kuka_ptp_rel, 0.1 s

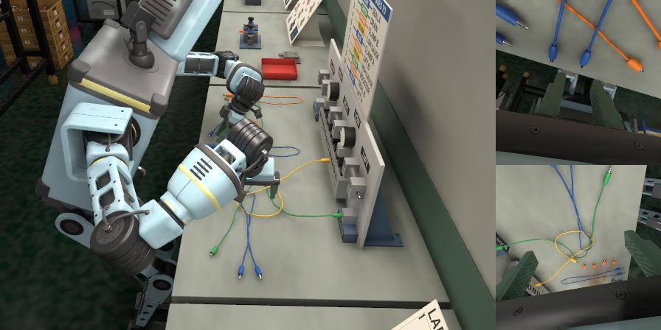R joints 109 75 -57 113 115 -102 -45, 406 -343 239, 0 34 -94, -100 1 0, 110. L joints 95 40 -74 121 109 -101 -90, 311 141 79, -50 -7 -86, 13 -99 0, 32. Torso joints 416. Base. Camera 393 -1122 912, 1 80 -60, 100 0 2

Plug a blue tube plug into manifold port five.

R: PTP_REL {A1 0.02, A2 -0.07, A3 -0.01, A4 -0.03, A5 -0.03, A6 -0.02, A7 0.05}
L: PTP_REL {A1 -0.02, A2 0.03, A3 0.01, A4 -0.04, A5 0.00, A6 -0.01, A7 -0.08}
SET_base({forward 0.0, left -3.3, turn_left 0.00})
